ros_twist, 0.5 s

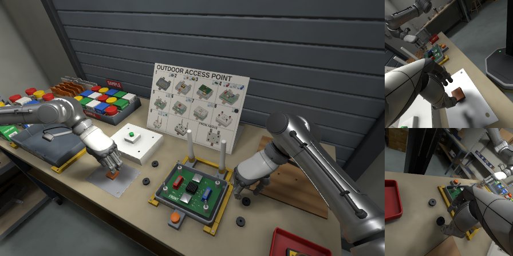R 593 -303 51, 1 0 -100, -50 87 0, 23, tips 14 24 134, 16 78 135, 7 47 80, -11 44 71. L 559 172 57, 0 0 -100, 15 99 0, 39, tips 14 -23 134, 26 -78 135, 6 -78 135, -11 -43 71. Base. Camera 262 -271 573, 71 28 -64, 32 -95 -6

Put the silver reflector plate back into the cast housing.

right_twist: {linear: {x: 0.000, y: 0.000, z: 0.000}, angular: {x: 0.00, y: 0.00, z: 0.00}}
right_gripper: {position: 0.023}
right_thumb: {thumb_x: 0.000, thumb_y: 0.000, thumb_z: 0.000}
right_index: {index_x: 0.000, index_y: 0.000, index_z: 0.000}
right_middle: {middle_x: 0.000, middle_y: 0.000, middle_z: 0.000}
right_ring: {ring_x: 0.000, ring_y: 0.000, ring_z: 0.000}
left_twist: {linear: {x: 0.001, y: 0.000, z: -0.069}, angular: {x: -0.01, y: -0.01, z: -0.04}}
left_gripper: {position: 0.045}
left_thumb: {thumb_x: 0.000, thumb_y: 0.003, thumb_z: 0.000}
left_index: {index_x: 0.000, index_y: -0.004, index_z: 0.000}
left_middle: {middle_x: 0.000, middle_y: -0.003, middle_z: 0.000}
left_ring: {ring_x: 0.000, ring_y: 0.000, ring_z: 0.000}
cmd_vel: {linear: {x: 0.000, y: 0.000}, angular: {z: 0.000}}
